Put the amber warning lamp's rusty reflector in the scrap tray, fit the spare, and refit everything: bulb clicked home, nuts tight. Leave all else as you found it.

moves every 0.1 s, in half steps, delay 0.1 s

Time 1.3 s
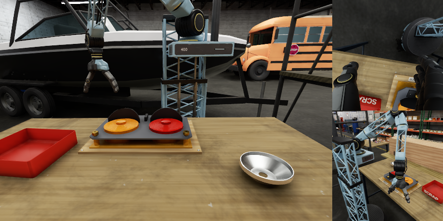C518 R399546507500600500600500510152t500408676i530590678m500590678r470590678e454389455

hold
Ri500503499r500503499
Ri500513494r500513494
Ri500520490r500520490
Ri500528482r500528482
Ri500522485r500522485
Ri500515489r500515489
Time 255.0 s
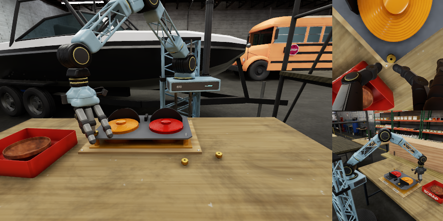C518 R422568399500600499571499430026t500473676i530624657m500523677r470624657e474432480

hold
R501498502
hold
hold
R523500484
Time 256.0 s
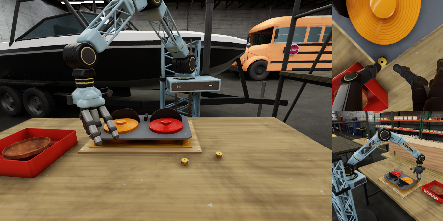C518 R426568399499600499571500430031t500470676i530624657m500524678r470624657e478431478

R544500515t500504499
R544502504t500507499
R520502514t500509498
R485502533t500509498
R455500546t500505499
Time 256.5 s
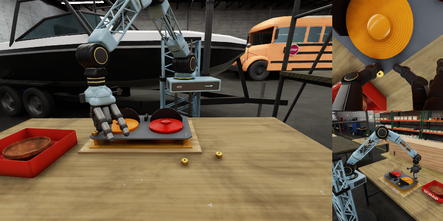C518 R434568405499600500571500430028t500473676i530624657m500524678r470624657e481426482

R450498537t500499500
R472498503
R491500473
R490500460
R474502464
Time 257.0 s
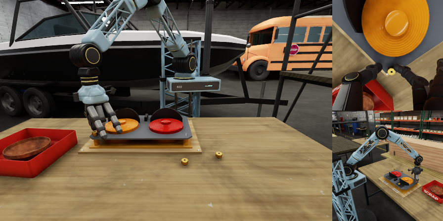C518 R427567407500600499571499430030t500474676i530624657m500527679r470624657e477427484

R461502486
R458500497m500496499
R484500484
R516500465m500493498
R545500454m500497499
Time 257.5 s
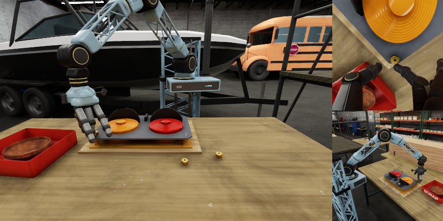C518 R420568401500600499571499430028t500473676i530624657m500525678r470624657e473432481

R551500465m500501500
R529500499
R509498527
R515500540
R529502536t500502500
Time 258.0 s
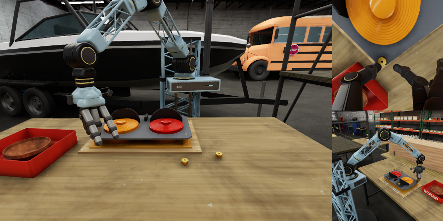C518 R427567399499600499571500430030t500471676i530624657m500525678r470624657e478431479

R546504522t500503499
R551506511t500505499
R524504516
R490504527t500511498
R461502512
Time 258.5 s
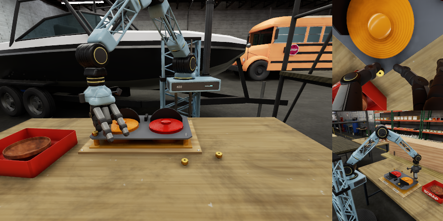C518 R434568404499600500571500430030t500471676i530624657m500525678r470624657e481426482

R460500487t500501500
R476500479t500498500
hold
Rt500498500
hold
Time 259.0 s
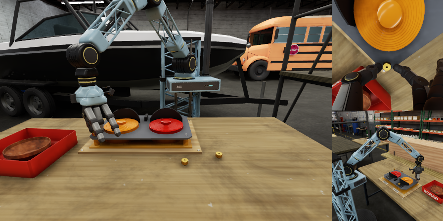C518 R427567403500600500571500430029t500473675i530624657m500525678r470624657e477429481

R500502500t500501500m500499500
R501504502500502500500t500504500m500496500
R500506500500504500500
R500506500500504500500t500504500m500496500
R500502500500504500500t500499500m500496500
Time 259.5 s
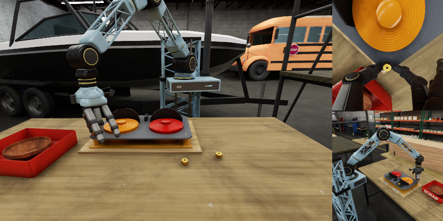C518 R427568403500600500570500428023t500475676i530624657m500522678r470624657e477429481

R502502499500504500500m500496500
R502502499500508500500t500505498i500498502m500491497r500498502
R500500500500518500500t500513496i500493506m500483493r500493506
R501500502500530500500t500518493m500477489
R500500500500536500500t500517494i500492506r500492506
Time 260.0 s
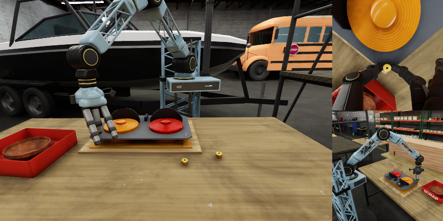C518 R427569403500600500562500421019t500476675i530621660m500519677r470621660e478429480

R500500500500538500500i500492506m500477490r500492506
R500498500500538500500i500492506r500492506
R500498500500536500500i500492505r500492505
R500498500500536500500i500492505r500492505
R502498499500536500500i500492505r500492505
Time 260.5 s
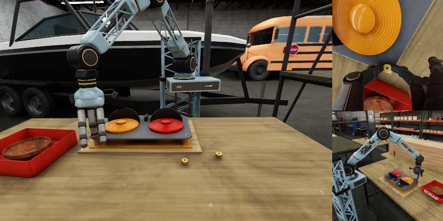C518 R427569403500600500532500405017t500478675i530609669m500518677r470609669e481429478

R502498499500528500500i500492505r500492505
R500498500500520500500i500492505r500492504
R500500500500500500500
hold
Ri500499500r500496501
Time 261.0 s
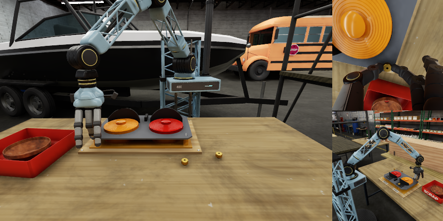C518 R427569403500600500519500402017t500478675i530599675m500518677r470598675e483430476

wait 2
Ri500498500m500479491
R500500500500500500500t500507498i500499500m500490497
R500500500500498500500t500499500i500501500m500499500r500501500
R500500500500496500500i500501500m500501500
R500500500500496500500t500499500
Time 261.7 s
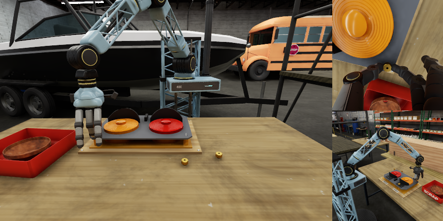C518 R427569403500600500520500402019t500477675i530598675m500519677r470595676e483430477

R500500500500496500500m500501500
R500498500t500499500m500501500
R501486502500498500500t500497500m500502500
R503474501
R514464496500496500500i500504498m500502500r500503498
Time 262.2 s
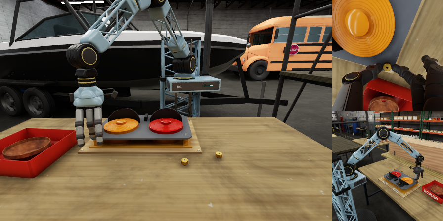C518 R427567403500600500524500403023t500474675i530597675m500521677r470595676e483429477

R531462489500492500500i500515491m500503500r500516492
R562474479500482500500i500517490m500503500r500520488
R592490470500474500500t500499501i500516490m500503501r500519488
R607498464501470502500i500514489r500514490
R609500465501470502500i500510492r500510492
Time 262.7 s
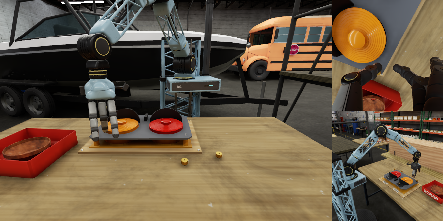C518 R442561398500600499538500407029t500472676i530615665m500525678r470615664e489424479

R608504466500470500500i500507494r500507494
R607506464499470498500i500504496
R607510464502470499500r500503497
R607514464502470499500
R607520464500470500500i500501499
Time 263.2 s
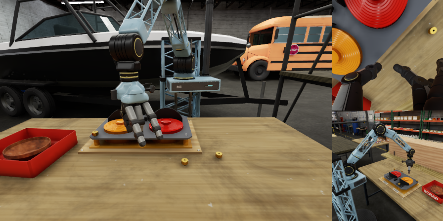C518 R470563389500600500562501422030t500472676i530624657m500526678r470620661e500422476

R605524465499470498500r500503497
R604530468499470498500
R602534467500472500500r500503497
R599534466500472500500r500503497
R597532467499474498500r500503497
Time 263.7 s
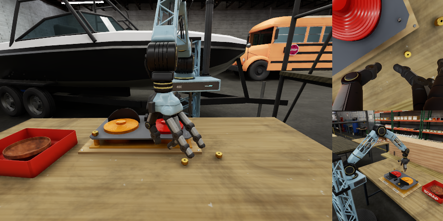C518 R498570379500600500581501441030t500472676i530624657m500526678r470618663e509426469

R579526476499478498500r500503497
R555518483498484501500
R530510491
hold
Rr500506495
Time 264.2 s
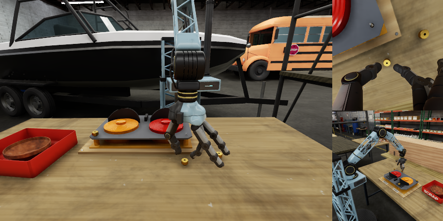C518 R514576374499600500589501454030t500472676i530624657m500526678r470616665e516431463

hold
R500502500500502500500
R499514498502516499500r500505496
R497526499501530497500r500505496
R499534498499526498500r500505496
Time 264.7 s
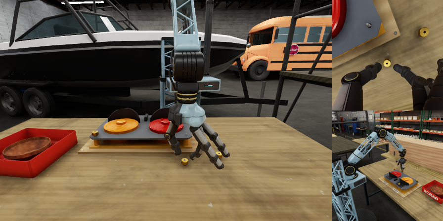C518 R513577374500600500585500447030t500472676i530624657m500526678r470620662e516432462

R498532501r500504496
R501520502
hold
hold
hold
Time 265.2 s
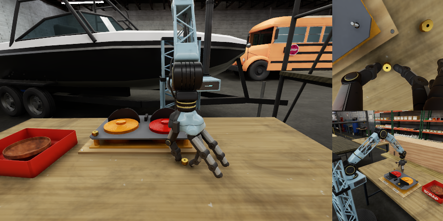C518 R513583374500600500580500440030t500472676i530624657m500526678r470624657e517435459

Rt500502500m500498500
Rt500506500m500495500
Rm500495500
Rt500506500m500495500
Rt500503499i500499501m500495499r500499501
Rt500506497i500497503m500490496r500495505
Rt500509496i500494505m500485494r500493506
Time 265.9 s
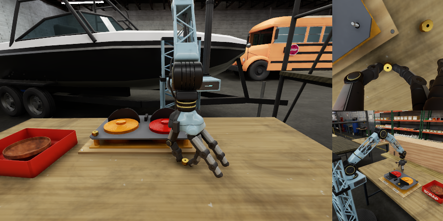C518 R513583374500600500580499440022t500477676i530624657m500522679r470624657e517435460

Ri500492506m500485494r500493506
Rt500509497i500492506m500485495r500492506
Ri500492506r500492506
Ri500492505r500492506
Ri500492505r500492505
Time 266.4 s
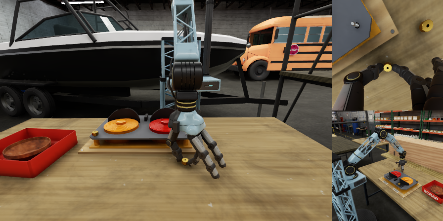C518 R513583374500600500580499440019t500478675i530615664m500520678r470614665e517435460

Ri500492505r500492505
R500498500i500493504r500493504
R499484503i500493504r500493504
R500468507500502500500i500494504r500494503
R503446521500506500500
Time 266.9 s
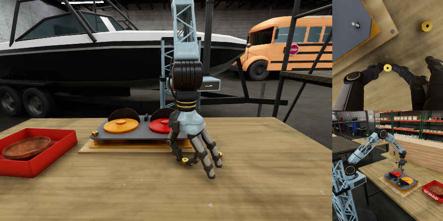C518 R513582374500600500580500440019t500478675i530604671m500520678r470603672e517434460

R508430540500510500500i500494503r500496502
R509422558501514502500i500494503r500496502
R509424569503516501500
R512448582502518499500
R513474588502518499500
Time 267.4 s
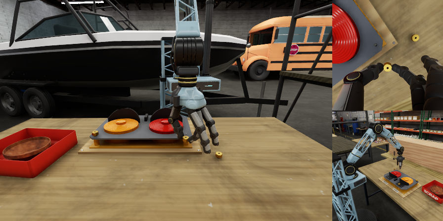C518 R515564386500600499574500433019t500478675i530596676m500520678r470597676e520419474

R511502568502514499500
R508520540503510501500
R502520515
R500508504
hold
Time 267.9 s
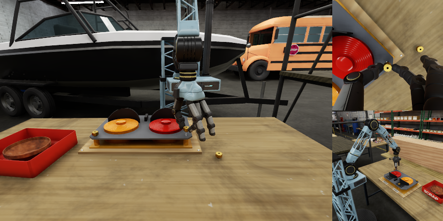C518 R517564400500600500566500425019t500478675i530595676m500520678r470596676e523412482

hold
hold
R501504502
R499508503
R498510501
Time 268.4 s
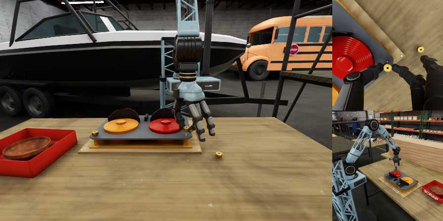C518 R517564401500600500566500425019t500478675i530595676m500520678r470596676e523412481

R500512500
R500512500
R500512500
hold
hold
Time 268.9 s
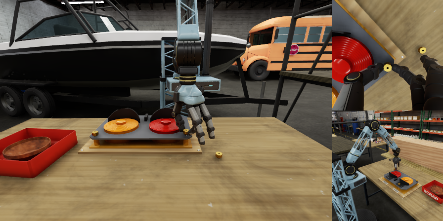C518 R517567401500600501566500425019t500478675i530595676m500520678r470596676e522414480

hold
R501500502500542500500
R501500502500584500500
R503500501500602500500
R501500502500604500500e552502494
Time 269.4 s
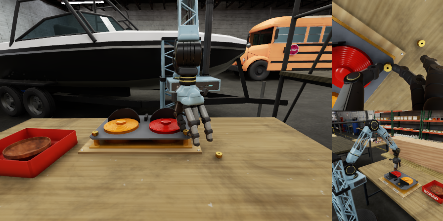C518 R517567401500600500541500409019t500478675i530595676m500520678r470596676e526414479

R503500501500604500500
R503502501500602500500
R500500500500602500500
R502500499500602500500
R502502499500576500500
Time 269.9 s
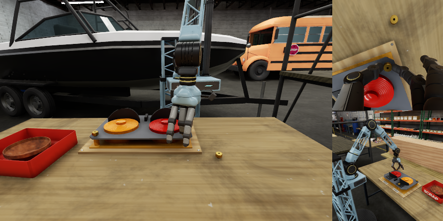C518 R517567401500600500448500414019t500478675i530595676m500520678r470596676e539415478

R503500501500534500500
hold
hold
Rt500506498m500489496r500499500
R500500500500496500500t500502499m500497499
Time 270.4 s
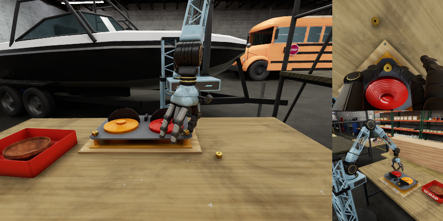C518 R517567400499600500422499437019t500478675i530595676m500520678r470596676e544416478

R500500500500494500500t500499500m500501500r500501500
R503500498500494500500r500501500
R516500488t500499500
R528500481t500499500m500501500
R536500497t500497500m500502500
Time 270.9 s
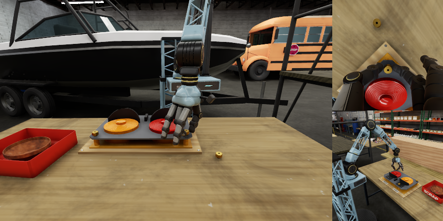C518 R519567399499600500425499434022t500476675i530595676m500522678r470596676e544416477

R532500518i500514492r500514492
R504498519499500498500i500517491m500502500r500521487
R474500507i500517490r500520487
R461502512t500499500i500513492r500512491
R464500529i500509494m500498499
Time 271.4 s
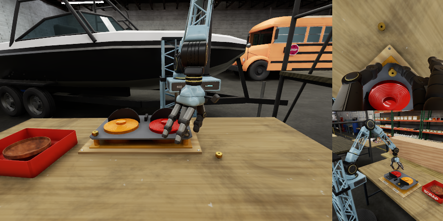C518 R521568400500600499425500434030t500474676i530611667m500527679r470615664e545415478

R485500542m500496499
R497500542i500502498m500494498
R485500518m500492498
R464500487m500491498
R452500459i500502498m500496499r500502499
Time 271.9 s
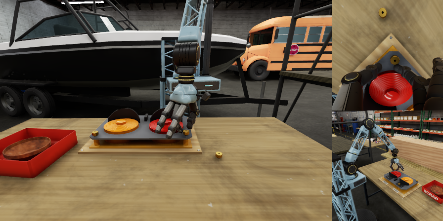C518 R516567407500600499425500434028t500473676i530618662m500525678r470619662e542412482

R461502454i500504497m500501500r500504497
R494500471i500505496m500502501r500504497
R528500488
R541500483498500501500r500502498
R534500470t500505499r500501499
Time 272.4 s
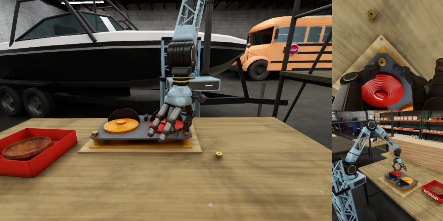C518 R513567401500600500425501434033t500469676i530623658m500525678r470623659e539416477

R512500458t500507499
R500500458t500508499
R515500482t500510498
R534500514t500510498
R547498539t500505499
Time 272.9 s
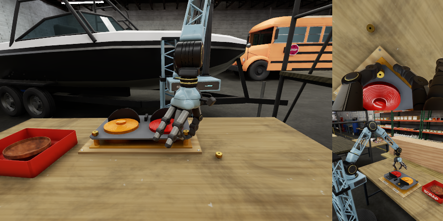C518 R518568394500600500425500434028t500474676i530623658m500525678r470624658e543419474

R539498546t500499500i500501499e525478529
R504500530t500497501r500501499
R472500512
R461502512t500497500
R464500529
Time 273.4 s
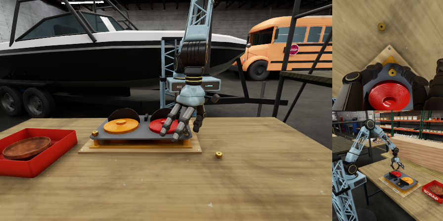C518 R521567400500600499425499434029t500474676i530624657m500527679r470624657e546415478

R485500542t500499500
R497500542m500494498
R484500516m500492498
R464500487m500491498
R453502461m500497500
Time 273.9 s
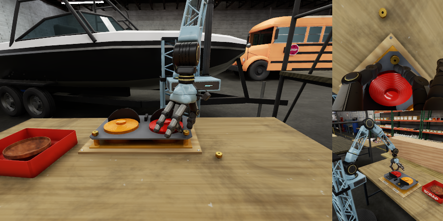C518 R516567407500600499425500434028t500473676i530624657m500525678r470625657e543412481

R459502455m500501500
R494500471
R526500489
R542498484
R537498468t500503499
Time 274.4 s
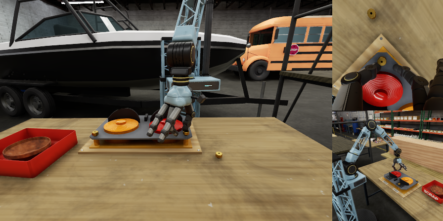C518 R513567401500600501425501434031t500469677i530624657m500524678r470625657e540416477

R515500456t500506498
R500500458t500507498
R513500483t500508498
R534500514t500509498
R547498539t500505499
